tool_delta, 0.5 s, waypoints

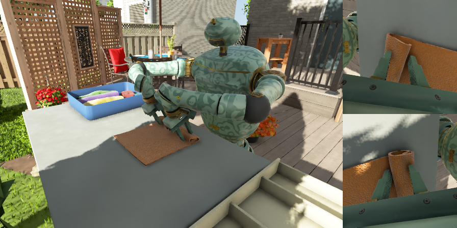R -39 402 879, 38 90 24, 68 -44 59, 35. L 64 401 725, 37 90 24, -73 44 -52, 35. Base. Camera 1232, 0 39 92, 100 -1 0

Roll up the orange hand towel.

R504478478521504500509 L499522480478499500509 B500500500
